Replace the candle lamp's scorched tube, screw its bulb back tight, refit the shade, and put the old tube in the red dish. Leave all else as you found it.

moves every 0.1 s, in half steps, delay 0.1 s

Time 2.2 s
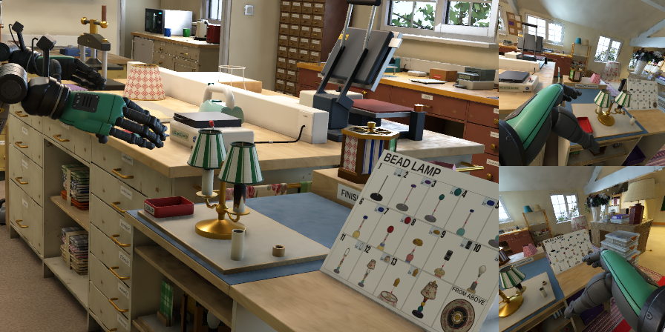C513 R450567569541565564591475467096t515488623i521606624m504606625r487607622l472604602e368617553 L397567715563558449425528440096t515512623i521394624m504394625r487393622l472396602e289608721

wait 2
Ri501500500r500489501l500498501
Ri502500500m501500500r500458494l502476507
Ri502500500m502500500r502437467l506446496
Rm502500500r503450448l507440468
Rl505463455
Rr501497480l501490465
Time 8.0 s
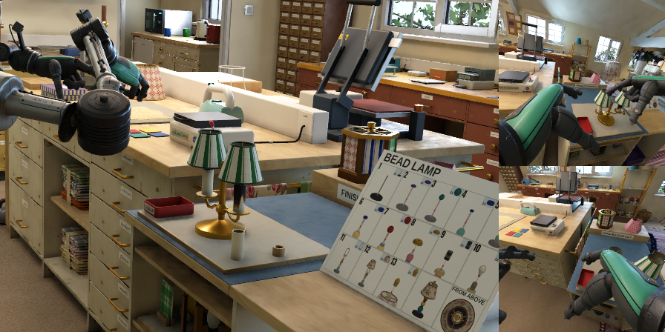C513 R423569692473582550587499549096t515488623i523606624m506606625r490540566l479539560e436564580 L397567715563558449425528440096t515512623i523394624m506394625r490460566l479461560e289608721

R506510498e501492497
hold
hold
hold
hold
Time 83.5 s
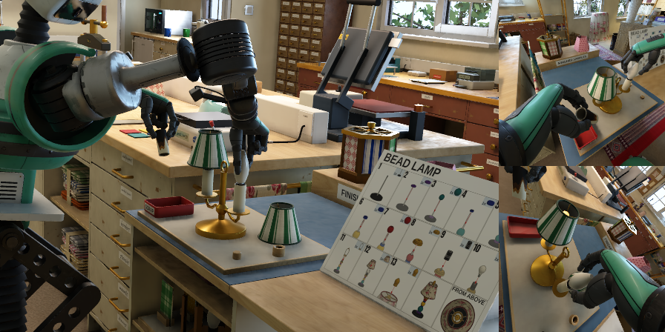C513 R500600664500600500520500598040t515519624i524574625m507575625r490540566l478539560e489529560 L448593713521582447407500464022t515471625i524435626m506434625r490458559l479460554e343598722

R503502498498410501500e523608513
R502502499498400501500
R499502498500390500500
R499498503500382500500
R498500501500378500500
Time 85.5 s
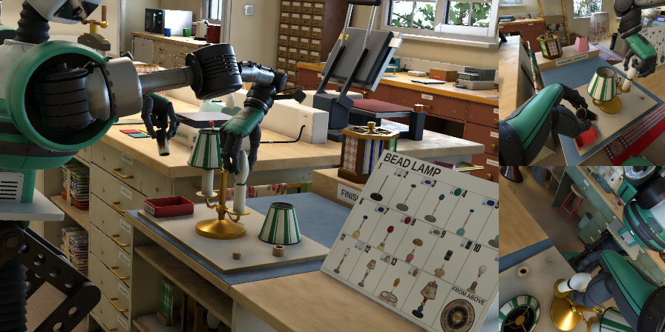C513 R500601664499600500437500422040t515519624i524574625m507575625r490540566l478539560e483542611 L448593713521582447407500464022t515471625i524435625m506434625r490458560l479460554e343598722

Rt500511500i500490500m500489500
Rt500511500i500490500m500489500
Rt500501500i500501500m499500500
Rt501505498i500502500m499500499r500500498l501500499
Rt501512496i499499499m499497497r500500497l501500497
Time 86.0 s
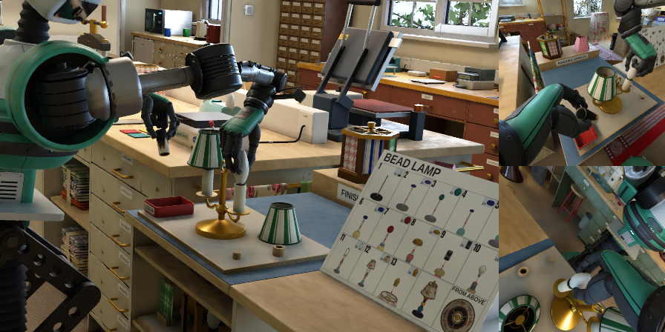C513 R500601664500600500437500422028t515525624i524569625m506568625r490540566l479539560e483542611 L448593713521582447407500464022t516471625i524435625m506434625r490458560l479460554e343598722

Rt501514496i499496499m500495498r500500497
Rt501515496i499494499m500493498r500500497l501500497
Rr500500497l501501497
Rr500500497
R499498498500512500500r500500497l500500498
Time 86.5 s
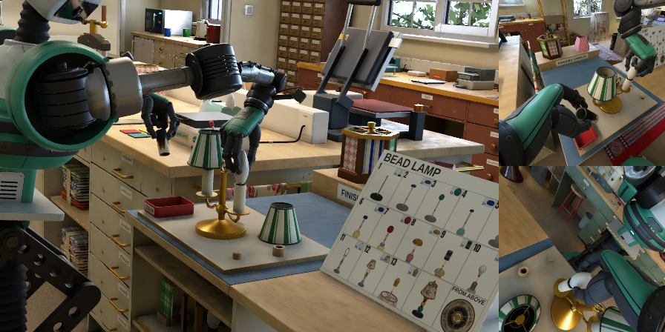C513 R500601664500600500437500422025t515527624i523567625m506567625r490540561l479539555e483542611 L448593713521582447407500464022t516471625i524435625m506434625r490458560l479460554e343598722

R499498498500532500500r500501497l500500498
R499500498502562499500l500500498
R499500498502592499500e528500448
R499500498502612499500r500501498l500501499
R501500497501618502500e538492405
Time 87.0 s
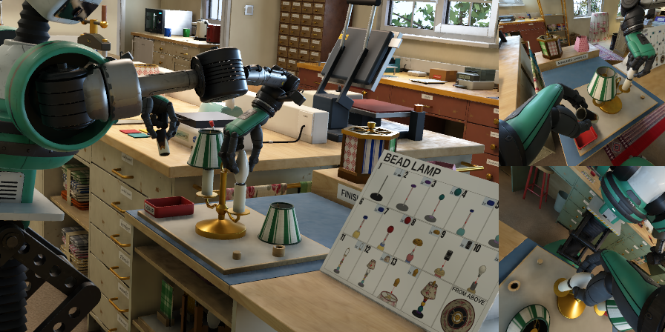C513 R500601664501600500408501461025t515527624i523567625m506567625r490541558l479540552e486543606 L448593713521582447407500464022t516471625i524435625m506434625r490458560l479460554e343598722

R500500500501618502500
R500500500503618501500r499501499l500501499
R500500500504620499500
R502500499504620499500
R503500501503618501500e495464398
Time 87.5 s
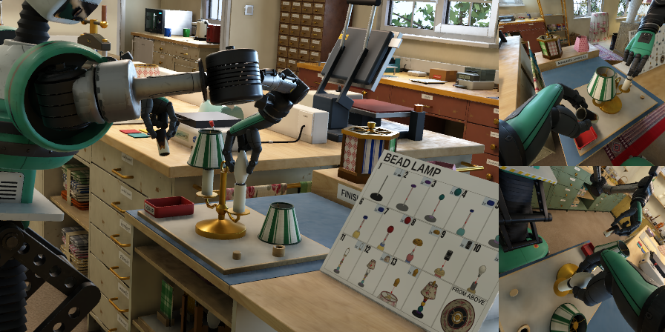C513 R500601664500600500418501558025t515527624i523567625m506567625r490542556l478541551e493541579 L448593713521582447407500464022t516471625i524435625m506434625r490458560l479460554e343598722

R503500501502618499500
R501498502502610499500e473424448
R501500502503598501500
R501500502503586501500e452390515
R501498502502576499500t499513497r500501500
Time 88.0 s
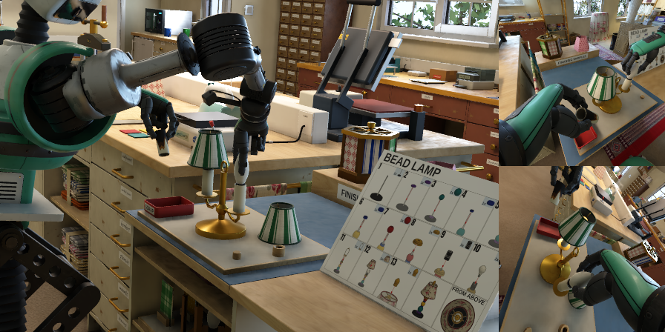C513 R500601664500600500498500600025t516528624i523568625m506567625r490542556l478541551e489527563 L448593713521582447407500464022t516471625i524435625m506434625r490458560l479460554e343598722

R503498501500566500500e443402552
R503498501500560500500e462446537
R503500501500558500500e480474525
R503500501500566500500e494492520
R503500501500582500500e515518519
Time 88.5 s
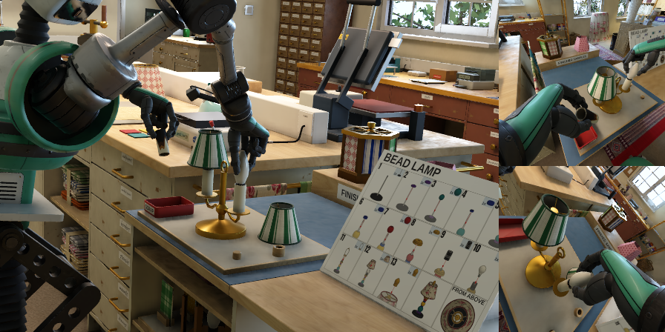C513 R500601664500600500550500587025t516528624i523567625m506567625r490543556l478541551e478507572 L448593713521582447407500464022t516471625i524435625m506434625r490458560l479460554e343598722

R504500502502598499500e531542525
R504498502503610498500e537558542
R504498502502616499500t498514496e528554568
R504500499501620502500
R503500501501614502500
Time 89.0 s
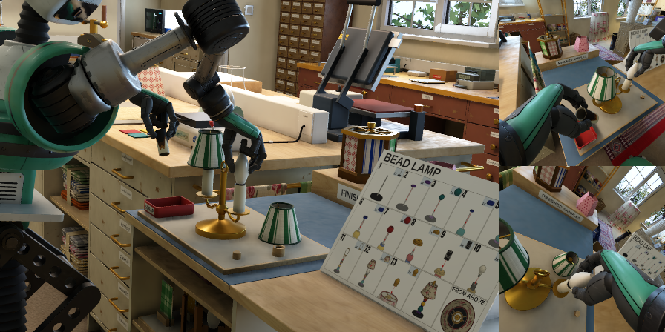C513 R500601664500600500599500516025t515526624i523566625m506566625r490543556l478541551e484516580 L448593713521582447407500464022t516471625i524435625m506434625r490458560l479460554e343598722

R502500499500594500500m500496499e483510580
R502500499500574500500i500497499 Lt499495499
R501500497500562500500t501516496e483504550
R501500497499558503500m500495498
R502500499499558503500e486510540
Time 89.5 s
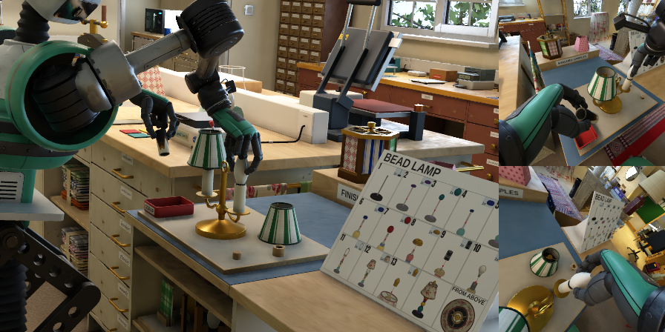C513 R500601664501600501585499448025t513526624i524566625m506566625r490543556l478541551e482520598 L448593713521582447407500464022t515472625i524435625m506434625r490458560l479460554e343598722

R502500499499560503500
R501500497500560500500t504515496
R501500497501560502500
R501500497501558502500 Lt501494499
R501500497501560502500e494520523 Lm500504498r500500499
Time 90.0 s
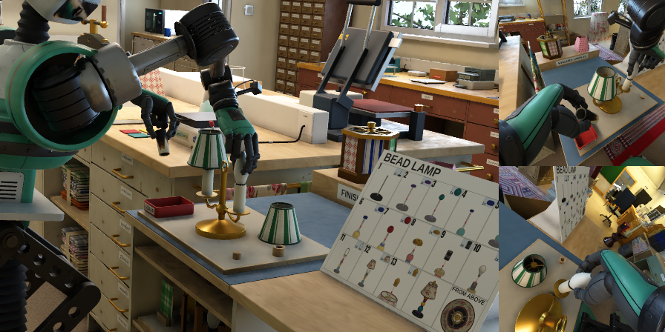C513 R500601664501600500549500413025t512527624i524565624m506567625r490543556l478541551e479524607 L448593713521582447407500464022t515472625i524435625m506434625r490458560l479460554e343598722

R501500497501560502500 Lt501494498
R502500499501554502500t507515496
R502502499501534502500
Ll500499499
Rt509514497i499496499
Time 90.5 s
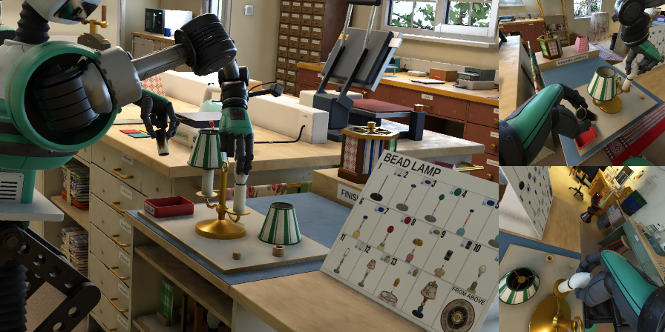C513 R500601664501600500512499401023t510528624i524566625m506566625r490543556l478541551e479529612 L448593713521582447407500464021t515471624i524435625m506435625r490459559l479460554e343598722

Lr500499499
Rt510514497 Lt500493499
R503500498t505507499i500498500m500498500
R503498498501502502500t499500500i501500500m500501500
Rt500499500i500501500 Li500503499r500500499
R502498499t500499500i500502500m500502500
